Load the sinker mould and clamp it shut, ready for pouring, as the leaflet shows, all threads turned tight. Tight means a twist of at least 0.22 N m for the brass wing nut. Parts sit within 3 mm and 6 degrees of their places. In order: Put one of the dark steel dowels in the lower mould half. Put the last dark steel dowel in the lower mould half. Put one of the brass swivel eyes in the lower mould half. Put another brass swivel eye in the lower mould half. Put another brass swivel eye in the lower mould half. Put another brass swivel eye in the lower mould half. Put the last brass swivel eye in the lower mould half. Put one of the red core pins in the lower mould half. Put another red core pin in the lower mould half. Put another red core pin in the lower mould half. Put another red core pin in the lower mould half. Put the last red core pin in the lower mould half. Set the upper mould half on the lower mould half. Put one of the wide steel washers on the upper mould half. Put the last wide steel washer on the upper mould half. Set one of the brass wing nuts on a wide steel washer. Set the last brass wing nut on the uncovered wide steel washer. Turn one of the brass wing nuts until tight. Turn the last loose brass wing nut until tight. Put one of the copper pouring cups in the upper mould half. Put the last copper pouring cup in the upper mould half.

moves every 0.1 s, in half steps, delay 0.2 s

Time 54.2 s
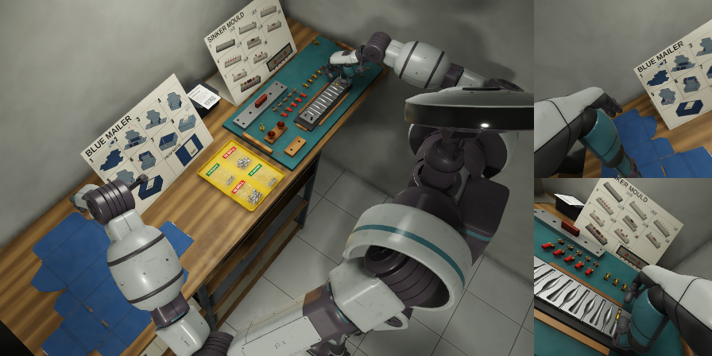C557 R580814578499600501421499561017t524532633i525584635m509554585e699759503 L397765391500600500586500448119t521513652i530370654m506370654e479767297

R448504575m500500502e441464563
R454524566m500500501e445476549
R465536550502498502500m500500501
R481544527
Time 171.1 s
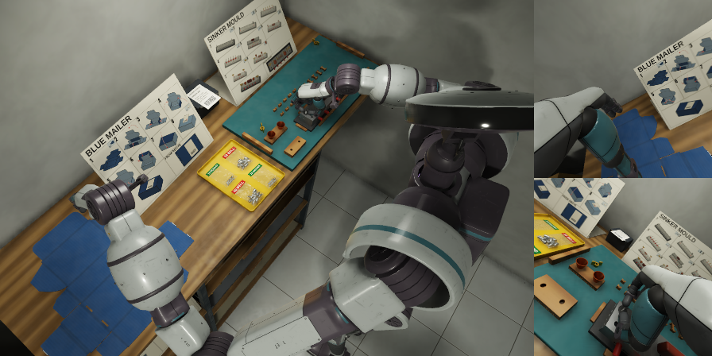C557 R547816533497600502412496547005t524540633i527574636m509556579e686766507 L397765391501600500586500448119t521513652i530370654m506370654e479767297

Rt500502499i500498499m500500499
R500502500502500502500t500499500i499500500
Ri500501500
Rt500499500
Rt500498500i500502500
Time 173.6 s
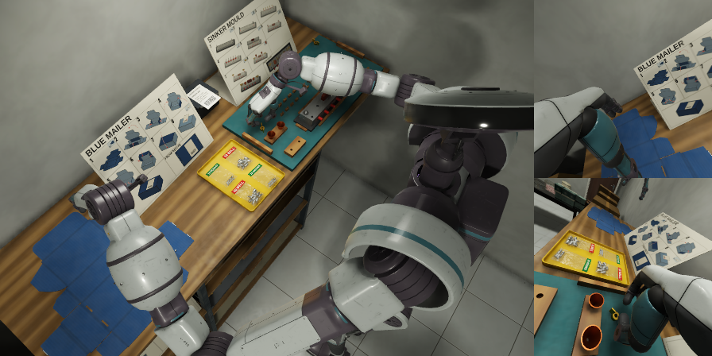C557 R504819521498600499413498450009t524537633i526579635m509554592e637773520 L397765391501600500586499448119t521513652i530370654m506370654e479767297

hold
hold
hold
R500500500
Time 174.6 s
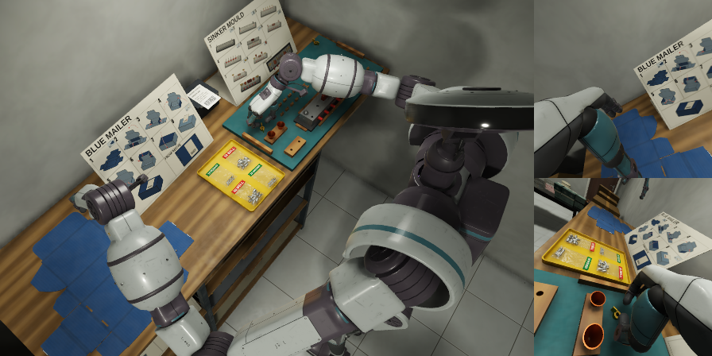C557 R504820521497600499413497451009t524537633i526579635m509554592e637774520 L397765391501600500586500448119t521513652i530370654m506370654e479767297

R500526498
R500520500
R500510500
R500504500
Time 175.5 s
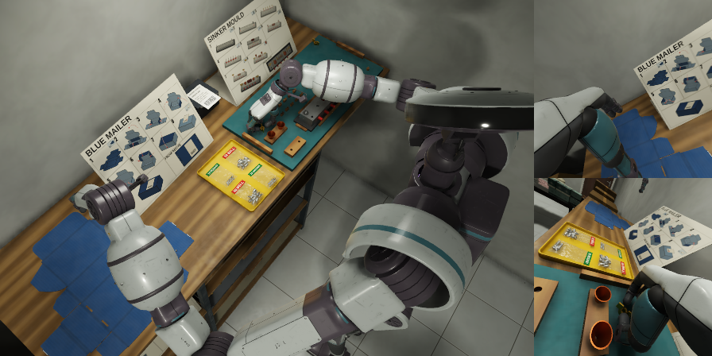C557 R505826521497600499411497454009t524537633i526579635m509554592e638776518 L397765391501600500586500448119t521513652i530370654m506370654e479767297

Rt500504500i500495500
Rt500503500i500495500
Rt500503500i501495500
Rt500499500i500499500
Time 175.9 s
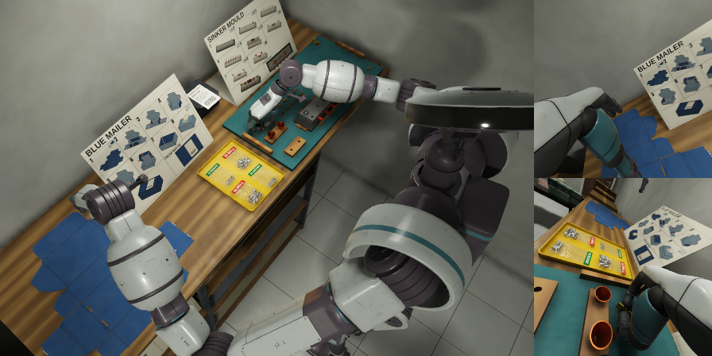C557 R505826521497600499411497454002t524542633i527573636m509554592e638776518 L397765391501600500586500448119t521513652i530370654m506370654e479767297

Rt500501498i500498498m500500499
Rt501503498i501496497m500499496
hold
Rt501505498i501496498m500500496
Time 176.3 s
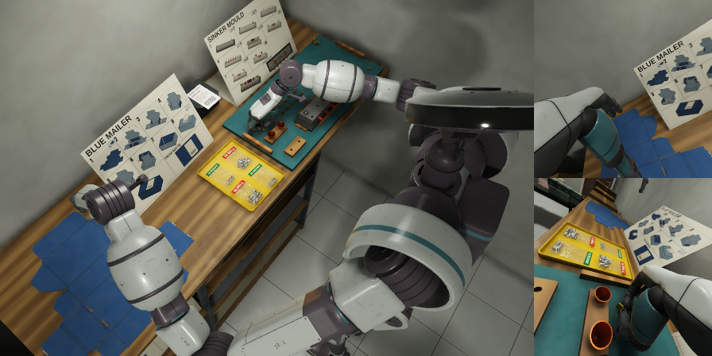C557 R505826521497600499411497454001t524541633i527572635m509554592e638776518 L397765391501600500586499448119t521513652i530370654m506370654e479767297

Rt500505498m500500496
Rm500500496
Rm500500496
hold
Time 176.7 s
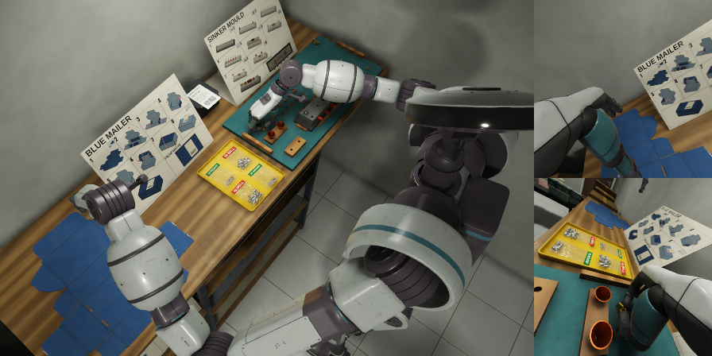C557 R505826521497600499411497454001t525541633i527572635m509554586e638776518 L397765391501600500586500448119t521513652i530370654m506370654e479767297

R500498500m500500496
R500490500
R500478500
R504464500500508500500m500502498
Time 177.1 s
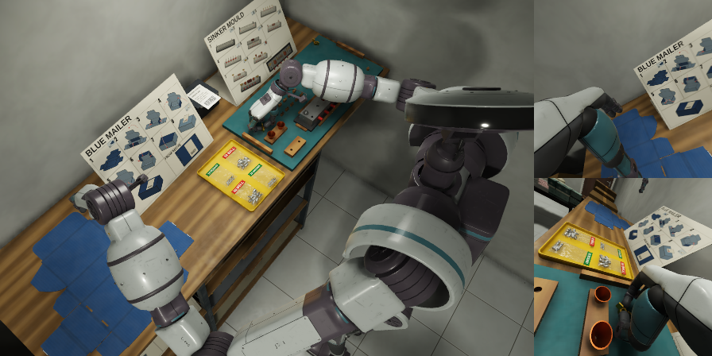C557 R505826521497600499411497454001t525541633i527572635m509554581e638776518 L397765391501600500586500448119t521513652i530370654m506370654e479767297

R508454502500516500500
R520448505500532500500
R530452508500548500500
R538464508500556500500
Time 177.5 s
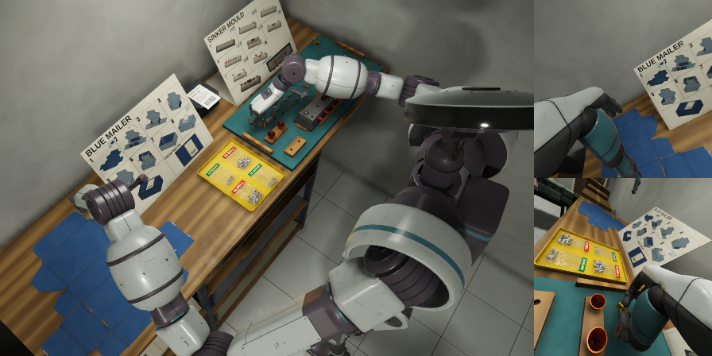C557 R506818521497600500408497462002t525541633i527572635m509555579e640773520 L397765391501600500586500448119t521513652i530370654m506370654e479767297

R542476510500556500500e561496491
R543484512500556500500e557504485
R543492512500556500500e549508481
R541492512502556500500e541512476
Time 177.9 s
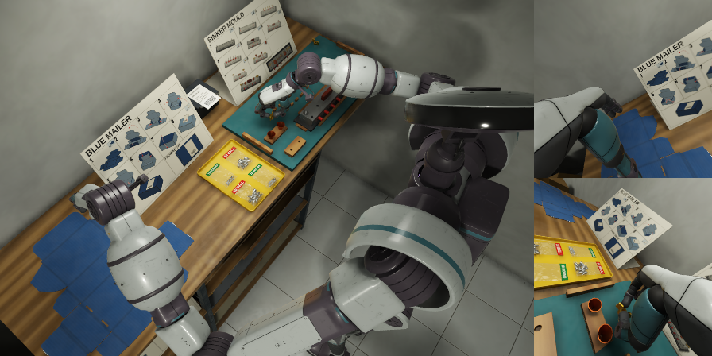C557 R514810523497600500400497502002t525541633i527572635m509556579e652770520 L397765391501600500586500448119t521513652i530370654m506370654e479767297

R541494512502556500500e532520472
R544496510500556500500e524528469
R544496510500556498500
R543496512502556498500
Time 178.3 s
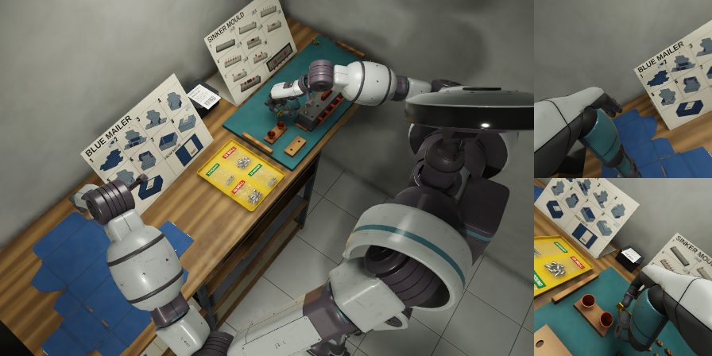C557 R523808526496600501409496542002t525541633i527572635m509556579e662773515 L397765391501600500586500448119t521513652i530370654m506370654e479767297

R543494514502556498500
R547496513500556498500
R551494513500554496500
R557496515502550496500
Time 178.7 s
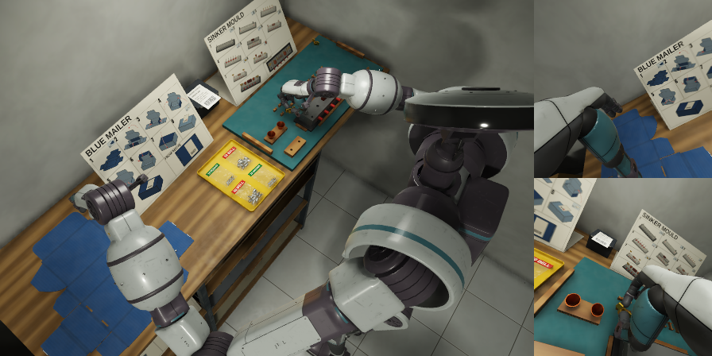C557 R533807529496600502434496575002t525541633i527572635m509556579e665779508 L397765391501600500586500448119t521513652i530370654m506370654e479767297

R559498515502542496500
R547508513500524496500
R530514508
R514514505
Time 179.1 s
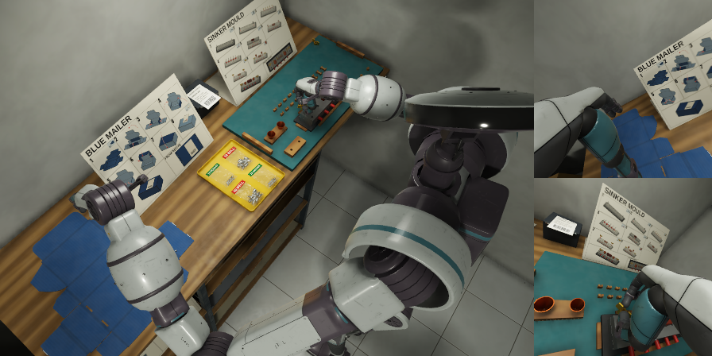C557 R545806532497600503463496593002t525541633i527572635m509556579e667784502 L397765391501600500586500448119t521513652i530370654m506370654e479768297

R506508502
hold
hold
hold
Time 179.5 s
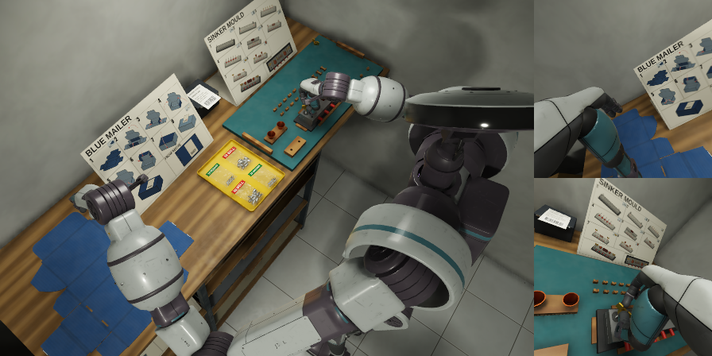C557 R548808533499600503464496593002t525541633i527572635m509556579e670784501 L397765391501600500586500448119t521513652i530370654m506370654e479768297

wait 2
R500500498
R500502496502500502500
R500506496
R502510498
R502510500
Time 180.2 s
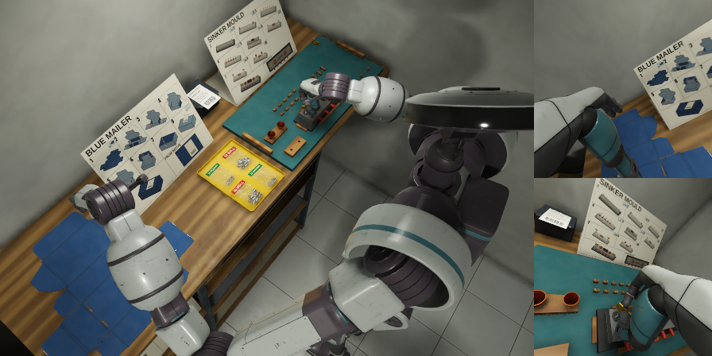C557 R548808533498600504464496593002t525541633i527572635m509556579e671784501 L397765391501600500586500448119t521513652i530370654m506370654e479767297

R500512500
R500510500
R500500500
hold
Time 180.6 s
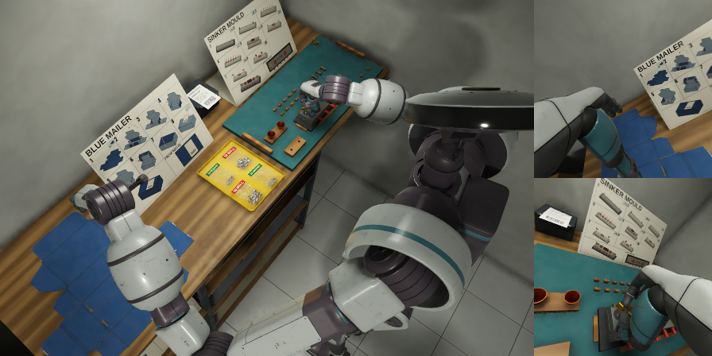C557 R548810533498600504464495593002t525541633i527572635m509556579e671785500 L397765391501600500586500448119t521513652i530370654m506370654e479767297

hold
hold
hold
hold
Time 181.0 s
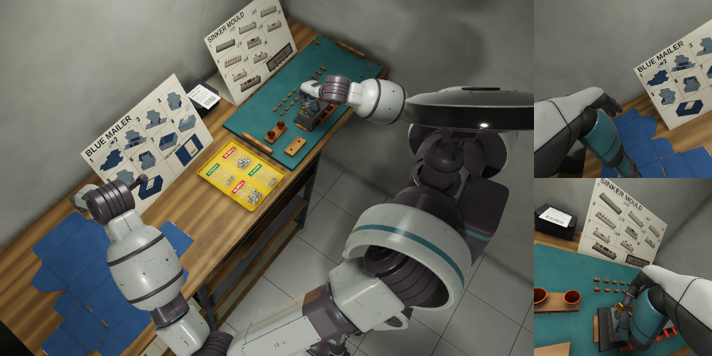C557 R548810533498600504464495593002t524542633i527572635m509556579e671785500 L397765391501600500586500448119t521513652i530370654m506370654e479767297

hold
hold
R500502500
R500504500
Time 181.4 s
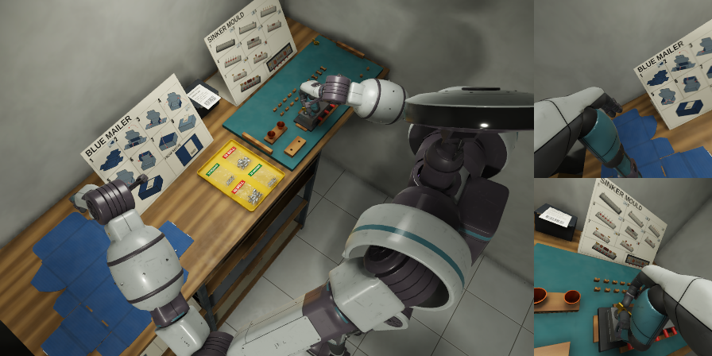C557 R548810533498600504464495593002t524542633i527572635m509556579e671785500 L397765391501600500586500448119t521513652i530370654m506370654e479767297

R500506498
R500506498
hold
hold
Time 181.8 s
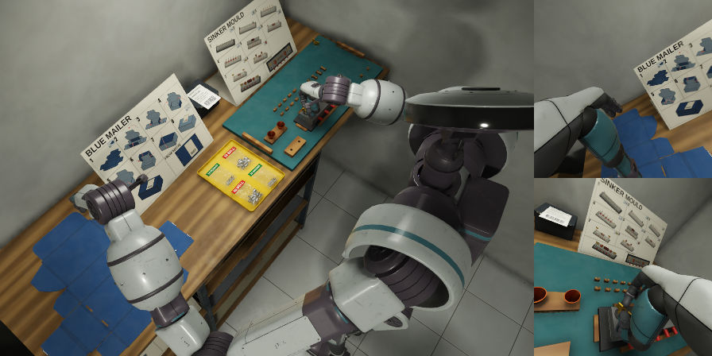C557 R548811533498600504464495593002t524542633i527572635m509556579e671785499 L397765391501600500586500448119t521513652i530370654m506370654e479767297

hold
R500500500502500500500t500502499i500497499
Rt500501500i500499500
Rt500499500i500501500
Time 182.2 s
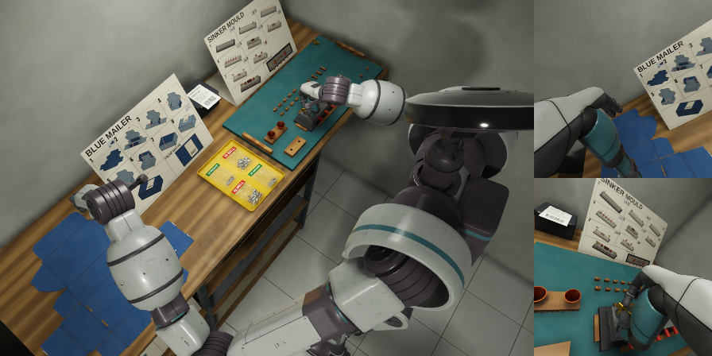C557 R548812533498600504464495593001t524542633i527572635m509556579e671785499 L397765391501600500586500448119t521513652i530370654m506370654e479767297

hold
Rt500498500i500502500
R500496500t500496500i499505500m500499505
R500476500t500493500i499508500m500498509
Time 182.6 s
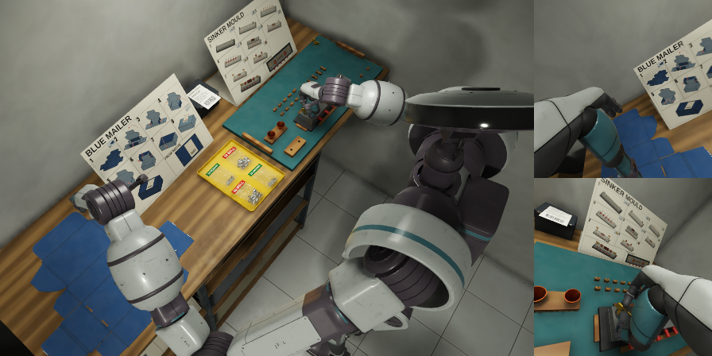C557 R548812533498600505464495593003t524541633i527573636m509556579e671785499 L397765391501600500586500448119t521513652i530370654m506370654e479768297

R500458504t500490502i499510500m500498509
R505462524498500500500t500489502i499510500m500500507
R507478548i499508499m500501505
R512492575498496500500t500497499
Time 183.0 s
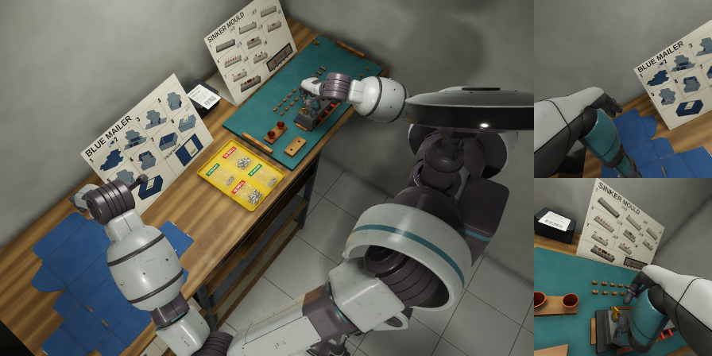C557 R548806533498600505464494593015t524532634i526583636m509553588e671784500 L397765391500600500586500448119t521513652i530370654m506370654e479767297

R513500593500492500500e523462523
R517502601500490500500m500500501e525458525
R517502603500490500500e521462523
R517506603500488502500
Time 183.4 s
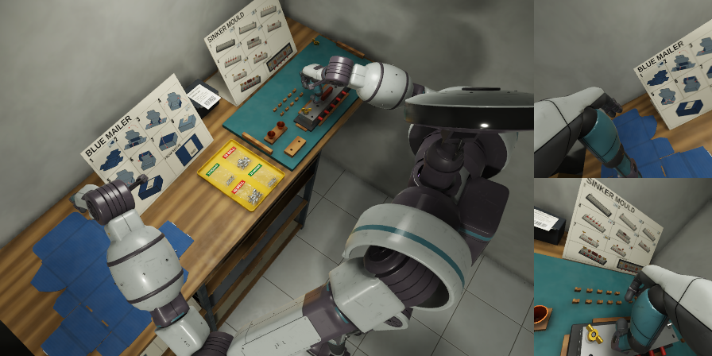C557 R550804550498600504460496592024t524527634i525589635m509554592e673778505 L397765391500600500586500448119t521513652i530370654m506370654e479767297

R516504605502488502500
R518504605502488502500
R518504605502486500500
R517504603500486500500
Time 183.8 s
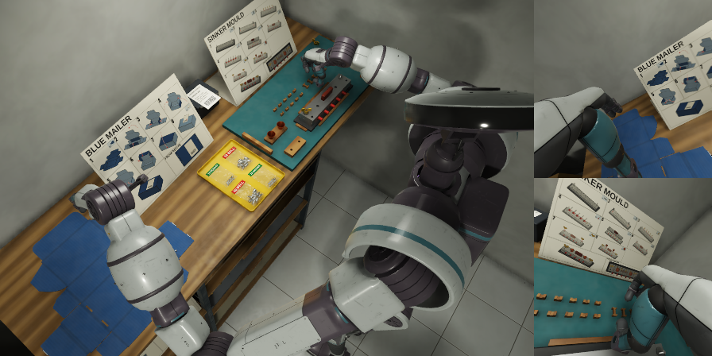C557 R554805572498600503452496588024t524527634i525589635m509554593e676771510 L397765391500600500586500448119t521513652i530370654m506370654e479767297

R517504603500486502500
R516506605502486502500
R518504605502486502500
R517504603502486502500
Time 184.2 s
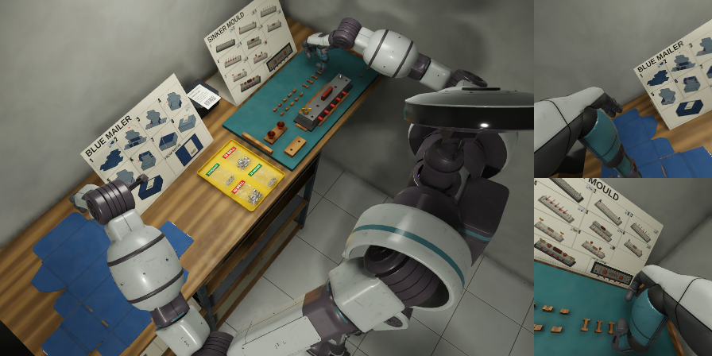C557 R557806594498600502443497582024t524527634i525589635m509554593e675764515 L397765391500600500586500448119t521513652i530370654m506370654e479767297

R516504605502486500500
R516506605502488500500
R516506605502490502500
R517508603502490500500
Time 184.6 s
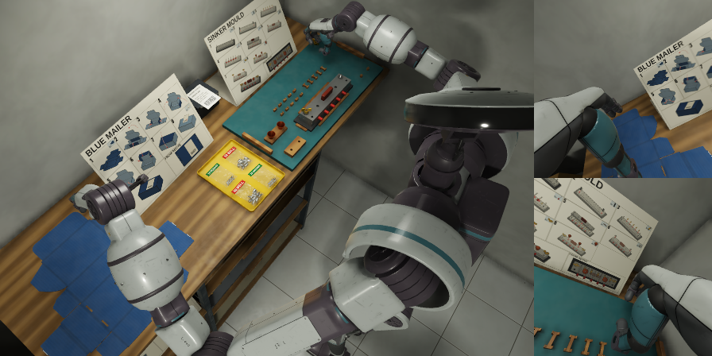C557 R561806617498600502435497576024t524527634i525589635m509554593e668759522 L397765391500600500586500448119t521513652i530370654m506370654e479767297

R515510599502492500500
R512524583502494500500
R509542563
R504548534
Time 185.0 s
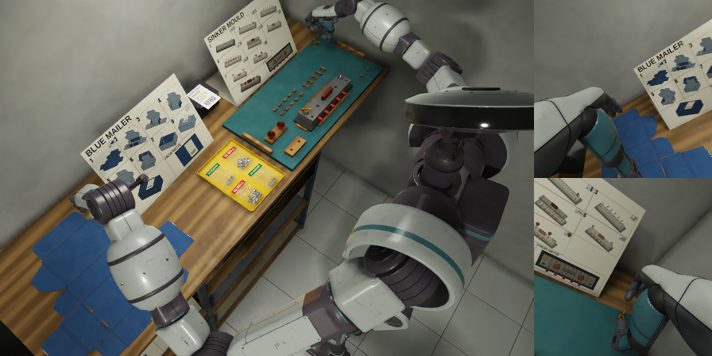C557 R565808638497600502430497571024t524527634i525589635m509554593e654757527 L397765391500600500586500448119t521513652i530370654m506370654e479767297

R501542512
R500526502
R500514500
hold
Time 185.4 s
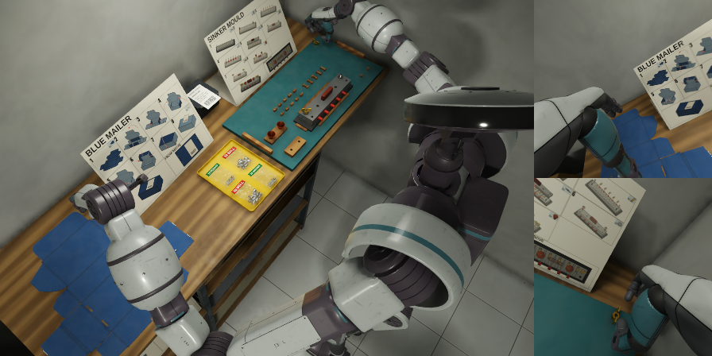C557 R565817645497600502429496571024t524527634i525589635m509554593e643758529 L397765392501600500586499448119t521513652i530370654m506370654e479768297

hold
hold
hold
hold
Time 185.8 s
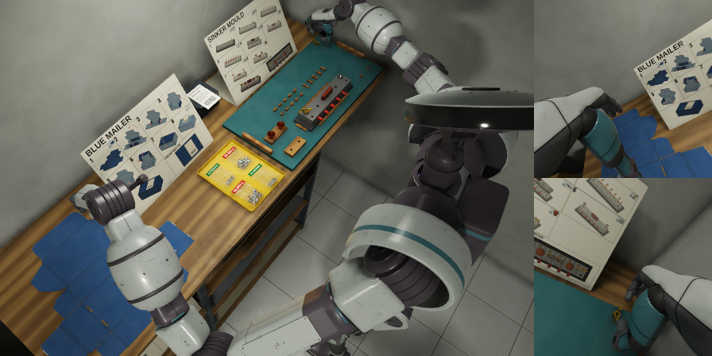C557 R565818645497600502429496571024t524527634i525589635m509554593e643759529 L397765391501600500586500448119t521513652i530370654m506370654e479767297

R498504502500504500500
R494508504
R494516504500504500500
R498520502
R500522500
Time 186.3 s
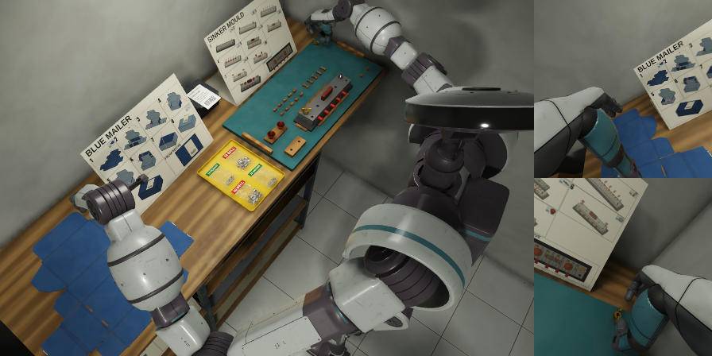C557 R565819645497600502431496572024t524527634i525589635m509554593e642759529 L397765391501600500586500448119t521513652i530370654m506370654e479767297

R500520500
R500518500
R500516500
hold
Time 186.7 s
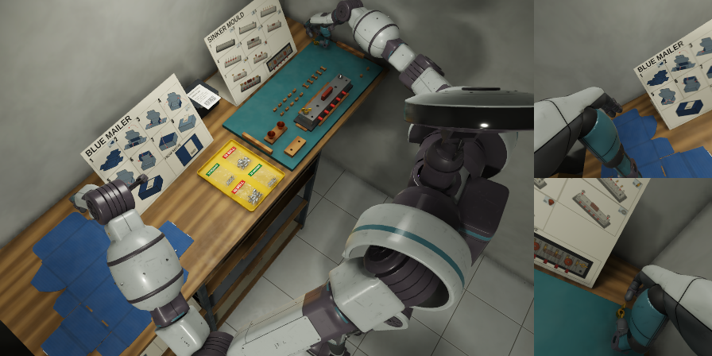C557 R565824645497600502431496573024t524527634i525589635m509554593e640760528 L397765391501600500586500448119t521513652i530370654m506370654e479767297

hold
hold
hold
Rt500502500i500499501
Rt500505500i500496501
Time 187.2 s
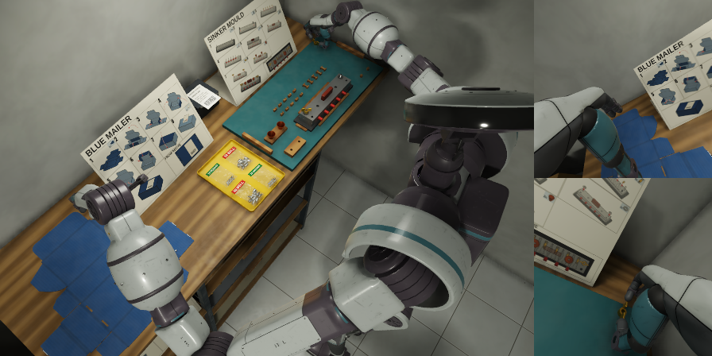C557 R565825645497600503431496573024t524527634i525589635m509554593e639761528 L397765391501600500586500448119t521513652i530370654m506370654e479767297

Ri501495500
Ri501495500
Rt500499499i500499499
Rt500501498i500497498m500500497
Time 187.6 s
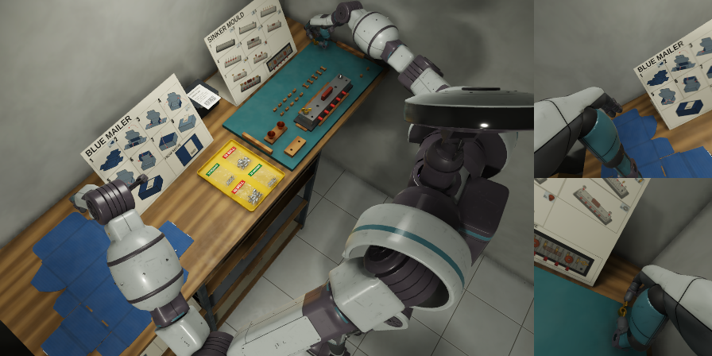C557 R565825645497600503431496573019t524531634i525586636m509554593e639761528 L397765391501600500586500448119t521513652i530370654m506370654e479767297

Rt500503498m500499496
Rt500504499i500496499m500500496
Rm500500496
Rm500500496
